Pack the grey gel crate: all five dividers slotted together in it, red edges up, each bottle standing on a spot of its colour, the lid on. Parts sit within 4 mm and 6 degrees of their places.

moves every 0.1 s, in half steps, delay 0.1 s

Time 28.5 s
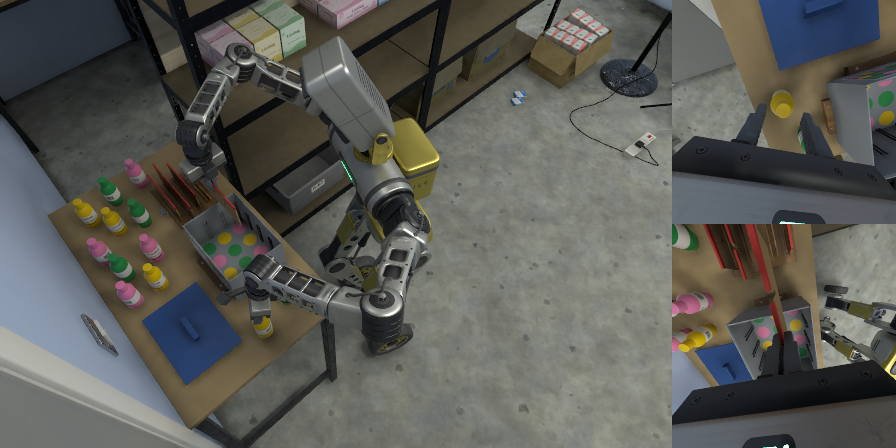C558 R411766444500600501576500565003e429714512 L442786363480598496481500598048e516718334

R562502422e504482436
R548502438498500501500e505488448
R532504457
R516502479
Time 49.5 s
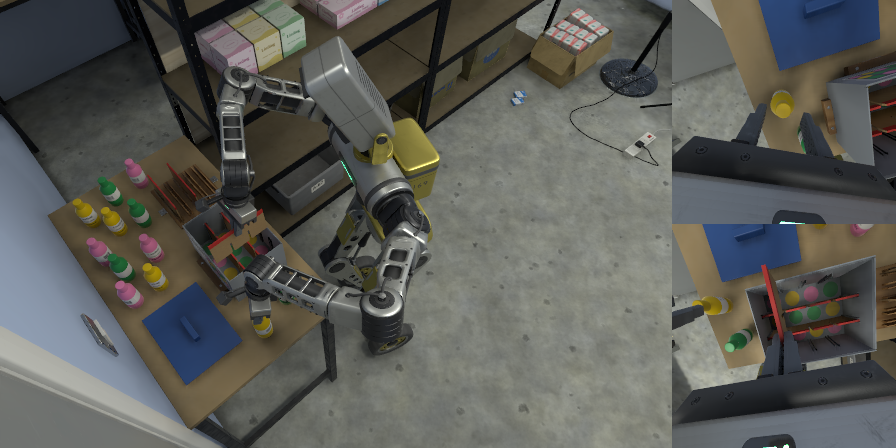C558 R428767412484598486435500576003e430713491 L442786363480598496481500598048e516718334

hold
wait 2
R500522500e499502498
R500546500
R500560500
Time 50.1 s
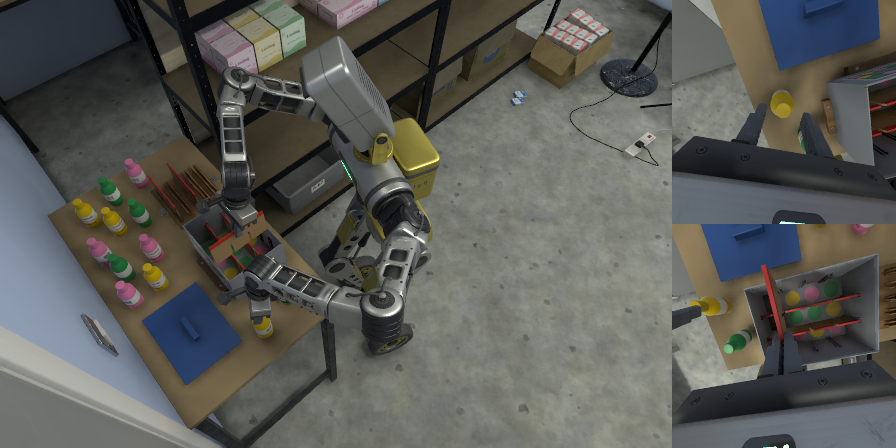C558 R428773412484598486435500576003e430715491 L442786363480598496481500598048e516718334

R500562500
R500556500
R500548500
R500544500
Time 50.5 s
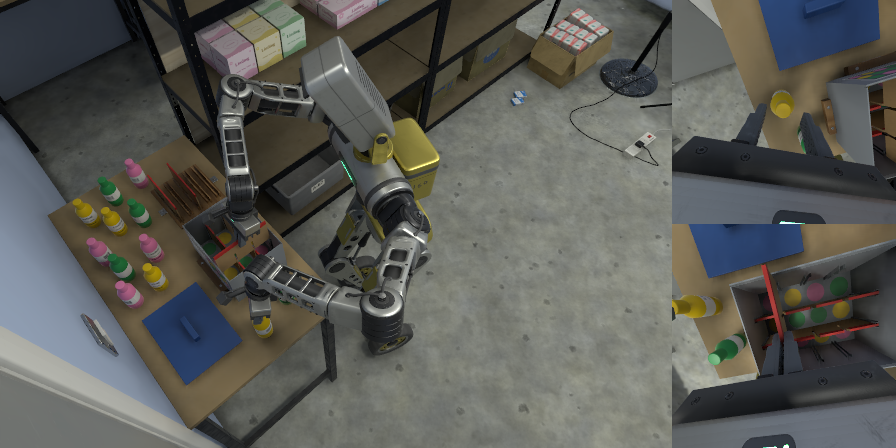C558 R428784412484598486435500576003e427720490 L442786363480598496481500598048e516718334

R501546502
R500550500
R500556500
R500558500e496520488
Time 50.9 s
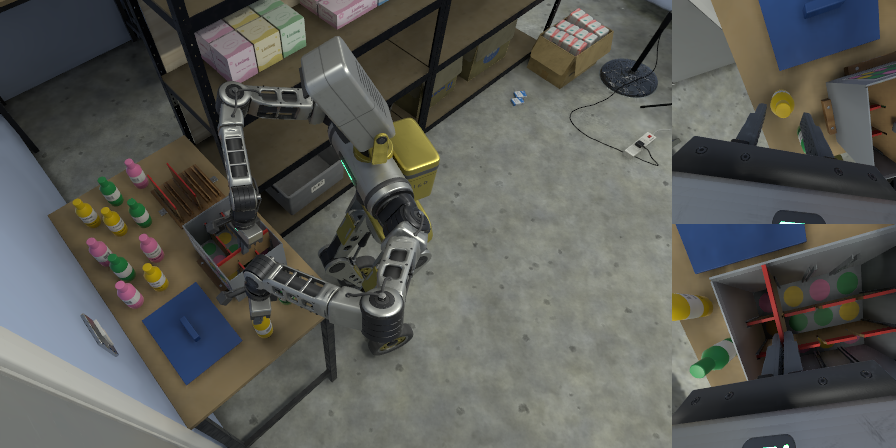C558 R428797412484598486435500576003e426726489 L442786363480598496481500598048e516718334

R500556500
R500542500
R500526500
R500512500
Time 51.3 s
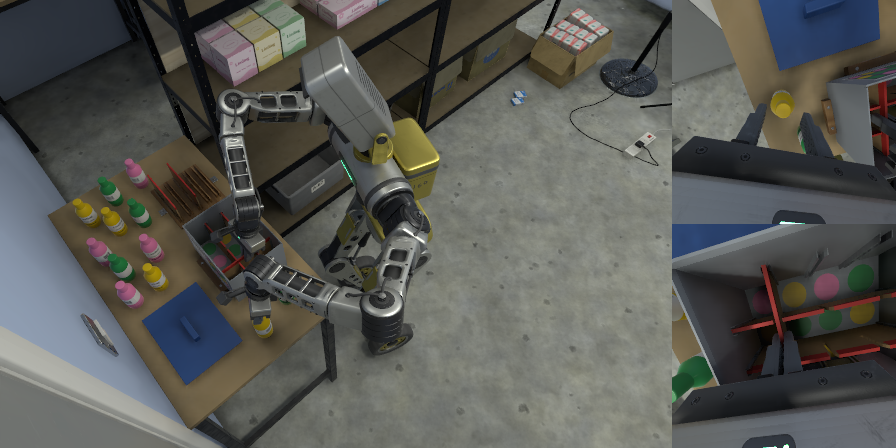C558 R428805412484598486435500576003e425729487 L442786363480598496481500598048e516718334

hold
hold
R500500500500500500517
hold
